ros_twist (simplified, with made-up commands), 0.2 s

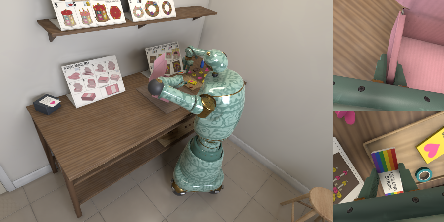R 436 -528 879, 0 0 -100, -85 53 0, 39. L 448 76 934, 55 0 -84, 0 -100 1, 9. Base. Camera 34 1234 1819, 22 -74 -64, -91 -39 13

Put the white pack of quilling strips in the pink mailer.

right_twist: {linear: {x: 0.000, y: 0.172, z: 0.065}, angular: {x: 0.00, y: 0.00, z: 0.13}}
right_gripper: {position: 0.029}
left_twist: {linear: {x: 0.000, y: 0.000, z: 0.000}, angular: {x: 0.00, y: 0.00, z: 0.00}}
left_gripper: {position: 0.000}
cmd_vel: {linear: {x: 0.000, y: 0.000}, angular: {z: 0.00}}
